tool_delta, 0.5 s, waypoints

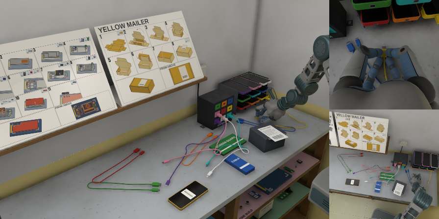R 491 829 1467, -36 71 60, 86 50 -6, 16, tips 0 -17 157, 17 0 158, 0 18 158, -18 0 158. Base. Camera 854, -1 47 88, 100 1 0

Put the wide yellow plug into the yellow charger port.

R496504503499499500491t500486500i513500499m500485496r517500495 B500500500
